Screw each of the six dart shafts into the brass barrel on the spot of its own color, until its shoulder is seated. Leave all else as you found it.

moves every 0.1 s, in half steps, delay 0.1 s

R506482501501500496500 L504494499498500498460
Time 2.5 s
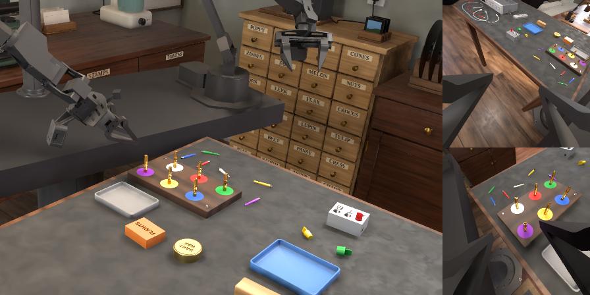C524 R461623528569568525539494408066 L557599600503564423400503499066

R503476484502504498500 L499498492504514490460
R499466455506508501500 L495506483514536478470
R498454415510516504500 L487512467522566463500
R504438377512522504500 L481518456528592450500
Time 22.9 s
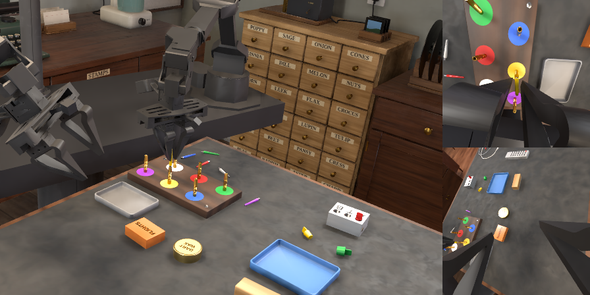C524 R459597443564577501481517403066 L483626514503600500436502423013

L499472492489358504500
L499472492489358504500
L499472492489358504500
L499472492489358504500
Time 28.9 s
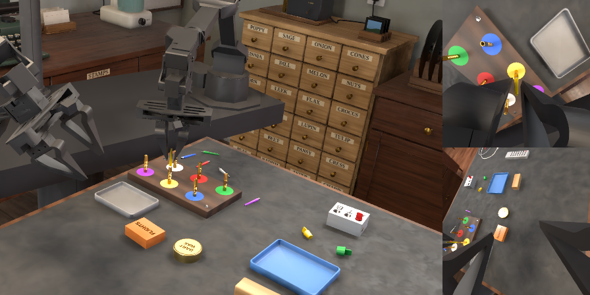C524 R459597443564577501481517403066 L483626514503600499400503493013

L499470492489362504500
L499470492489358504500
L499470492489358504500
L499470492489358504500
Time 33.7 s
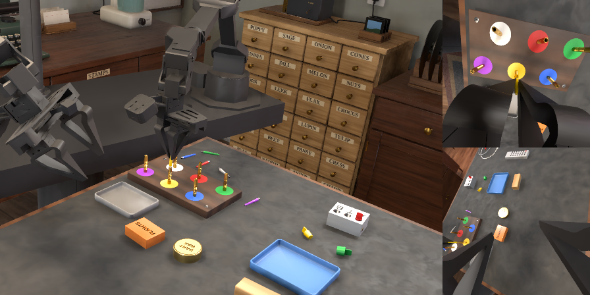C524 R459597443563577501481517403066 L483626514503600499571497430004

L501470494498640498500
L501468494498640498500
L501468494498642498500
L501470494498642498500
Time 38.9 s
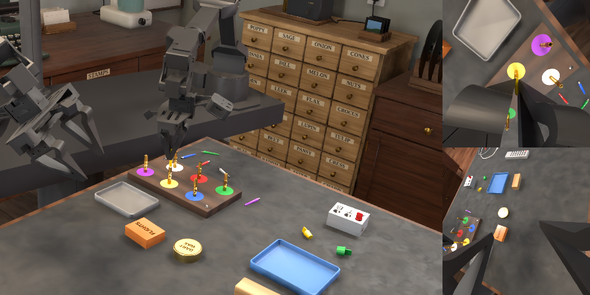C524 R459597443563577501481517403066 L483626514503600499521500598004

L497468493498642498500
L497468493498642498500
L499468494498644498500
L499468494498642498500
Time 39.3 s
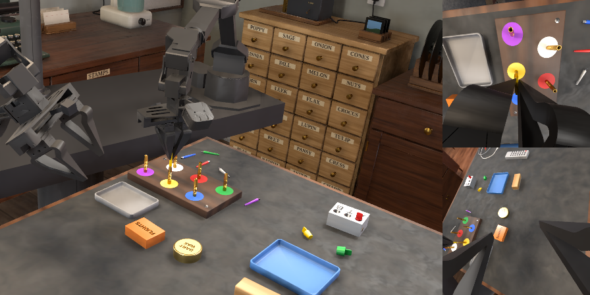C524 R459597443563577501481517403066 L483626514503600499587498549004

L499470494498642498500
L499468494498642498500
L499468494498642498500
L499470494498642498500
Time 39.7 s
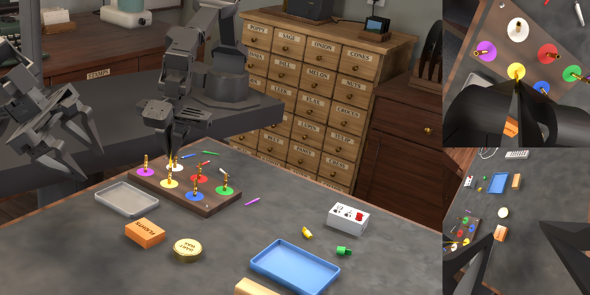C524 R459597443563577501481517403066 L483626514503600499594497466004

L499470494498642498500
L499468494498642498500
L499468494498642498500
L499468494498642498500
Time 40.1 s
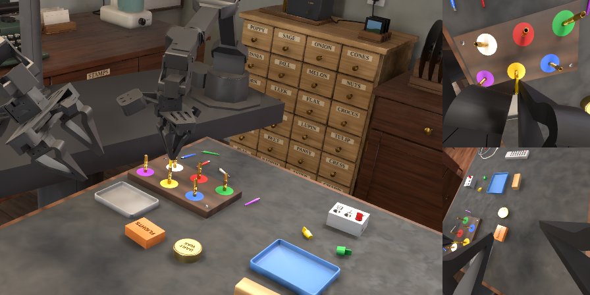C524 R459597443563577501481517403066 L483626514503600499536498407004

L499468494498642498500
L499468494498642498500
L499468494498642500500
L499468494498642500500
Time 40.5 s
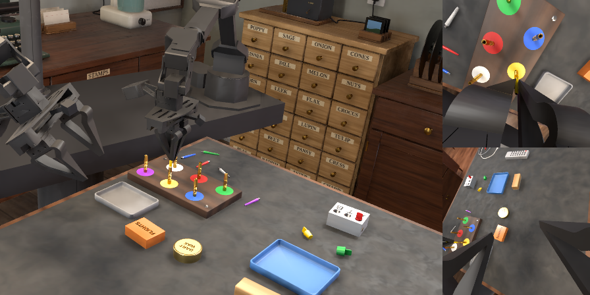C524 R459597443563577501481517403066 L483626514503600499454501411004

L499468494498640500500
L499468494498640500500
L499468494498634500500
L499468494496594499500
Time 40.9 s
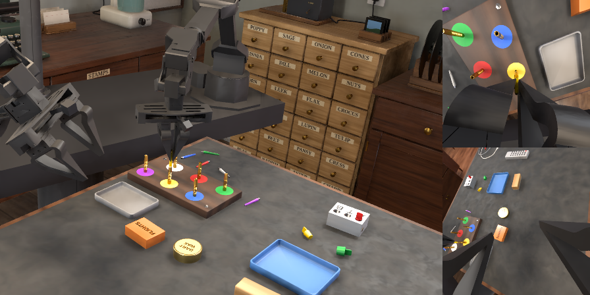C524 R459597443563577501481517403066 L483626514503600499403503477004

L499468494494542501510
L499468494491468503509
L499468494491412503500
L499468494489372504500
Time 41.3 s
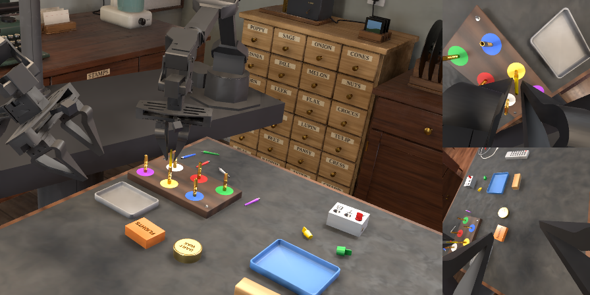C524 R459597443563577501481517403066 L483626514503600499400503494013

L499468494489360504500
L499468494489360504500
L499468494489360504500
L499468494489358504500
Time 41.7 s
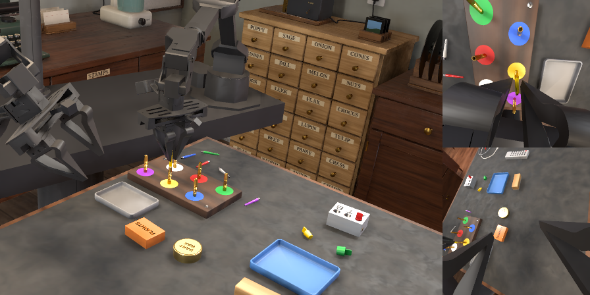C524 R459597443563577501481517403066 L483626514503600499437501422013

L499468494489358504500
L499468494489358504500
L499468494489358504500
L499468494489358504500
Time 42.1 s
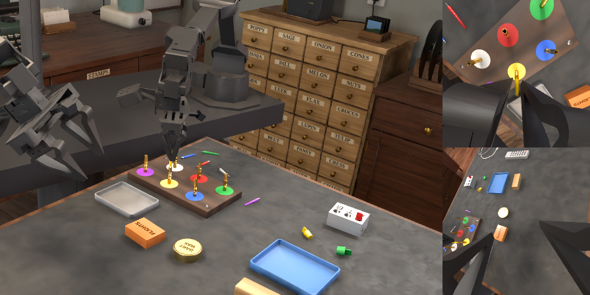C524 R459597443563577501481517403066 L483626514503600499517499402013

L499468494489358504500
L499468494489360504500
L499468492489360504500
L497468491489358504500
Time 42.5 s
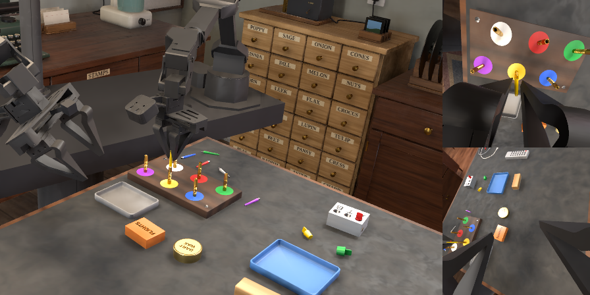C524 R459597443563577501481517403066 L483626514503600499586497448013

L497468491489358504500
L499468492489358504500
L499468492489358504500
L499468492489358504500
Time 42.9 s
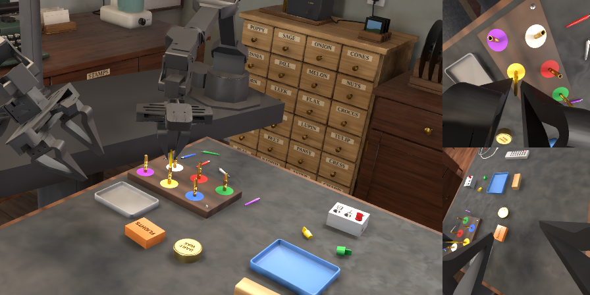C524 R459597443563577501481517403066 L483626514503600499595497531013

L499468492489358504500
L499468492489360504500
L499468492489360504500
L499468492489360504500
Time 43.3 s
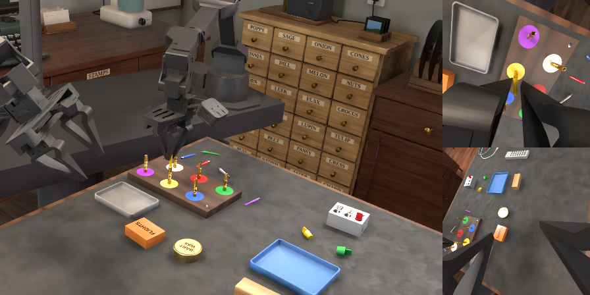C524 R459597443563577501481517403066 L483626514503600499539499592013

L499468492489358504500
L499468492489358504500
L499468492489358504500
L499468492489358504500
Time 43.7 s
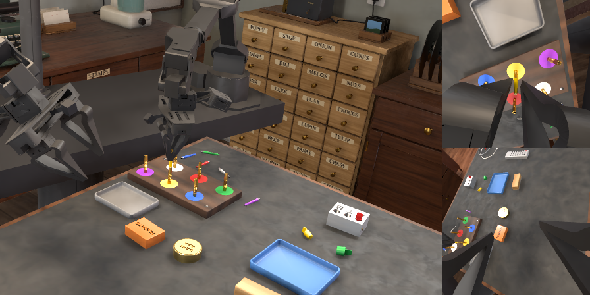C524 R459597443563577501481517403066 L483626514503600499457502590013

L499468492489364504500
L499468492491404505500
hold
hold
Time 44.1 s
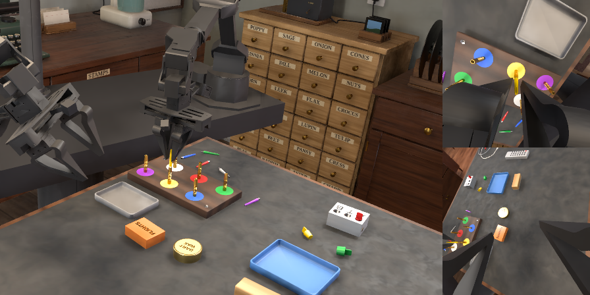C524 R459597443563577501481517403066 L483626514503600500409503540013

hold
L501470492494544501487
L501470492496592499500
L501470492496630499500
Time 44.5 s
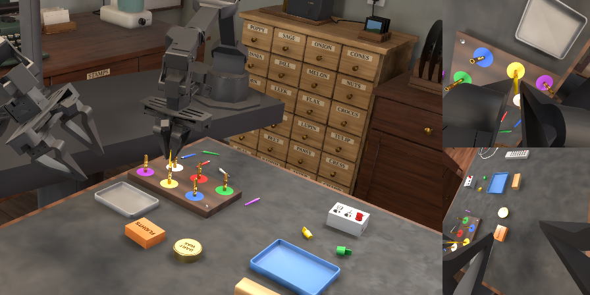C524 R459597443563577501481517403066 L483626514503600500413503549004

L499470494496640499500
L499470494496642499500
L499470494496642497500
L497470493498642498500
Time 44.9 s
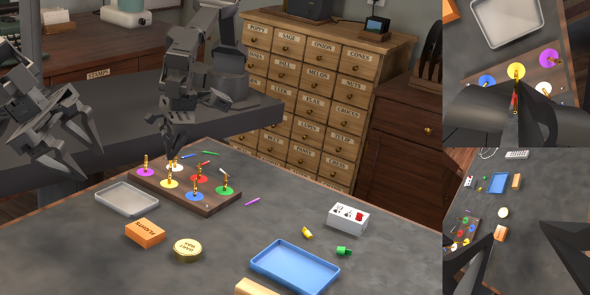C524 R459597443563577501481517403066 L483626514503600499478501598004

L497470493498642498500
L497470493498642498500
L497470493498642498500
L499470494498644498500
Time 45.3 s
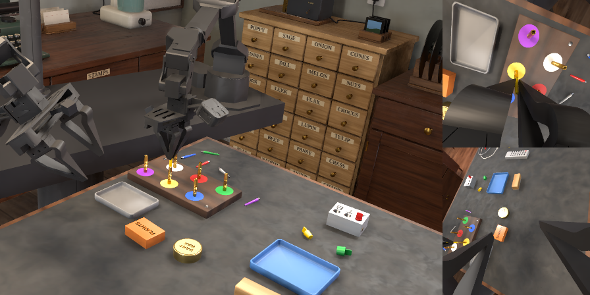C524 R459597443563577501481517403066 L483626514503600499559499581004

L499470494498642498500
L499470494498642498500
L497470495498642498500
L499470496498642498500
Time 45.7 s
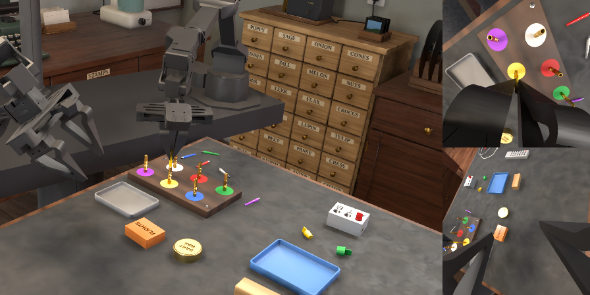C524 R459597443563577501481517403066 L483626514503600499600497509004

L499470496498642498500
L499470494498642498500
L499470494498642498500
L499470494498642498500
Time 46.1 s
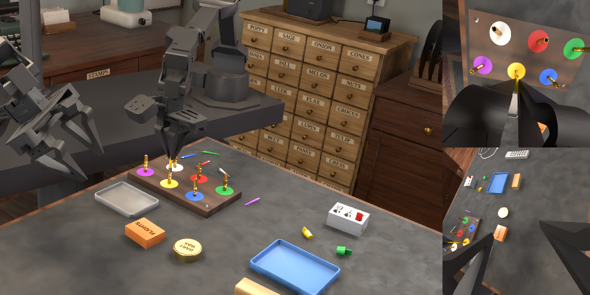C524 R459597443563577501481517403066 L483626514503600499572497430004

L501470494498642498500
L501470494498642498500
L501470494498642498500
L501470494498640498500
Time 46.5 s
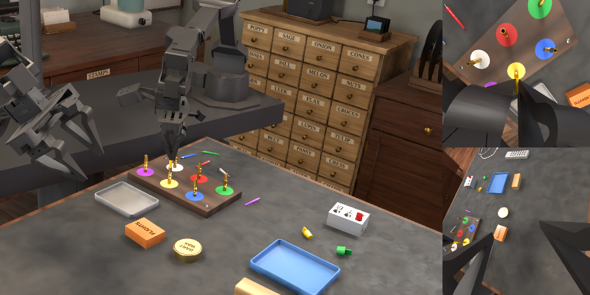C524 R459597443563577501481517403066 L483626514503600499494499400004

L501468492498640498500
L501468492498642498500
L501468492498642498500
L501468492498642500500
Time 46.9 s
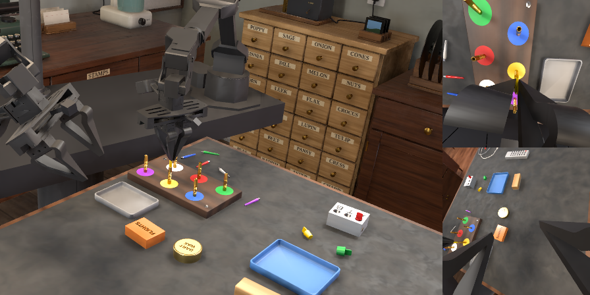C524 R459597443563577501481517403066 L483626514503600499421502439004

L499468492496634499500
L499468492496594499500
L499468492494540501510
L499468492491468503509
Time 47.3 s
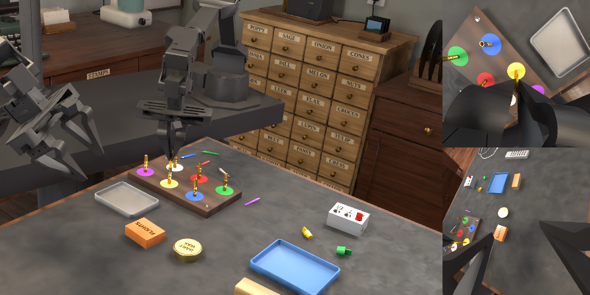C524 R459597443563577501481517403066 L483626514503600500400503505004

L499468492491412503500
L499468492489374504500
L499468492489362504500
L497468491489360504500
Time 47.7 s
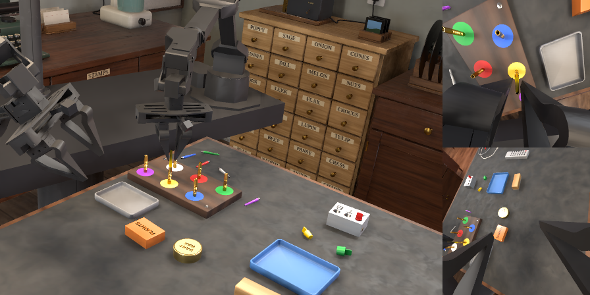C524 R459597443563577501481517403066 L483626515503600500410503456013

L499468492489360504500
L499468492489360504500
L497468491489358504500
L497468491489358504500
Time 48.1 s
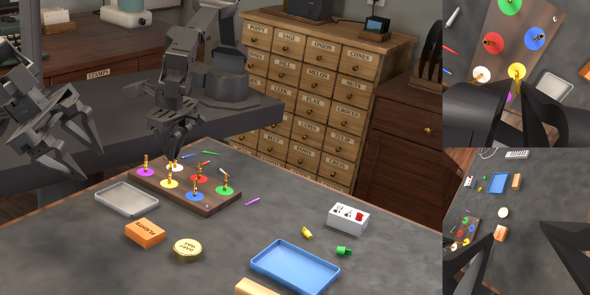C524 R459597443563577501481517403066 L483626515503600500473501404013

L497468491489360504500
L497468491489360504500
L499468492489360504500
L497468491489360504500
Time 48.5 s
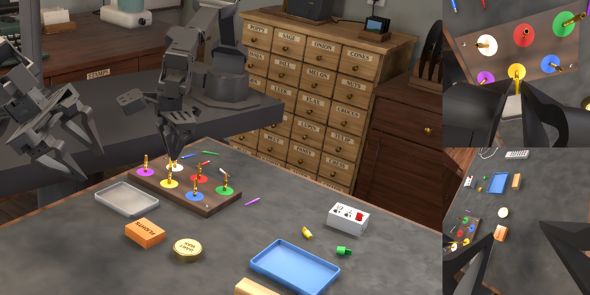C524 R459597443563577501481517403066 L483626515503600500555498416013

L497468491489360504500
L499470492489360504500
L499470492489360504500
L499470492489360504500
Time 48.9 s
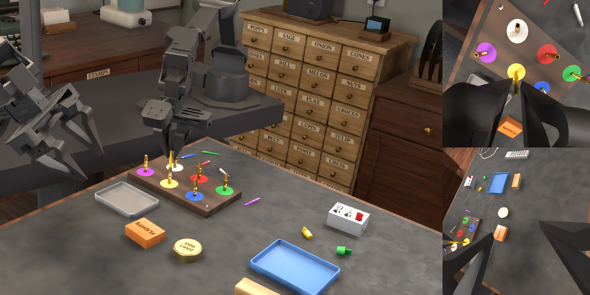C524 R459597443563577501481517403066 L483626515503600500599497485013

L499470492489358504500
L499470492489358504500
L497470491489360504500
L497470491489360504500
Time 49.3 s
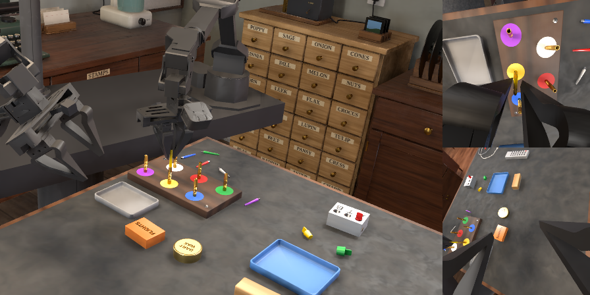C524 R459597443563577501481517403066 L483626515503600500576498565013

L497470491489360504500
L497470491489360504500
L497470491489360504500
L497470491489360504500
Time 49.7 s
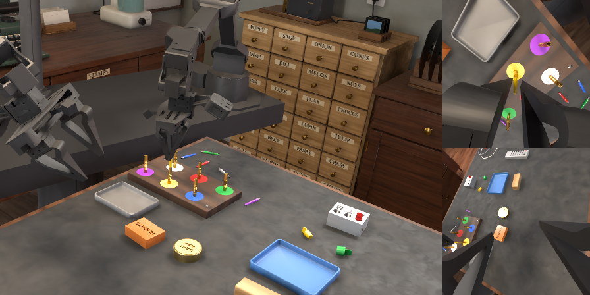C524 R459597443563577501481517403066 L483626515503600500502500600013

L497470491489368504500
L497470491491406505500
L497470491491452503500
hold
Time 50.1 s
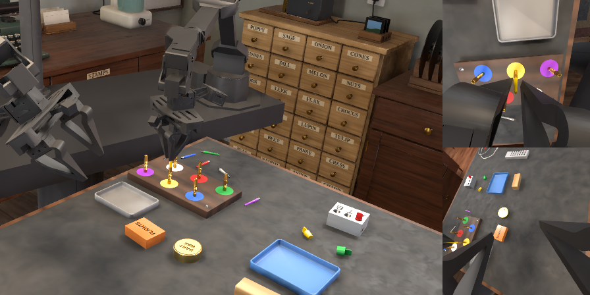C524 R459597443563577501481517403066 L483626515503600500437502578013

hold
L497470491494498501487
hold
hold
hold
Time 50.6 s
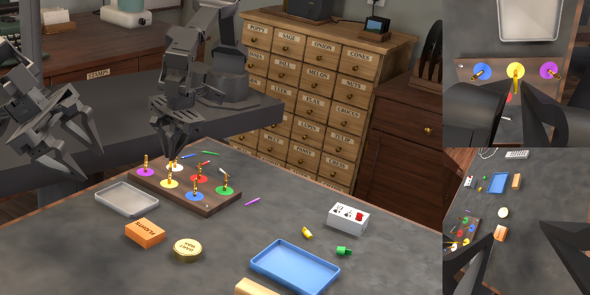C524 R459597443563577501481517403066 L483626515503600500435502576013

hold
hold
L497474491494526501500
L497474491494570501500
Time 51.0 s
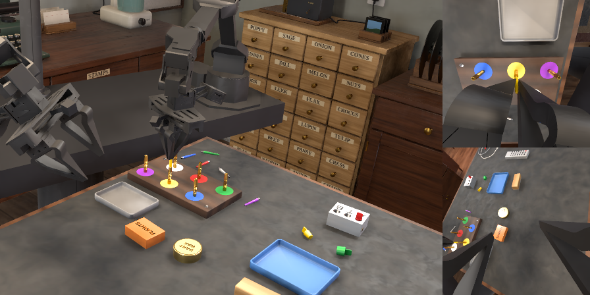C524 R459597443563577501481517403066 L483626514503600500435502576004

L497474491496612499500
L497474491496634499500
L497474491498640500500
L497474493498642500500
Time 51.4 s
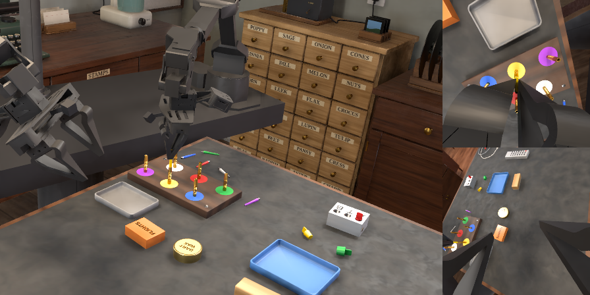C524 R459597443563577501481517403066 L483626514503600499482501598004

L497474493498640500500
L497474493498640500500
L499472494498640500500
L499472494498640498500
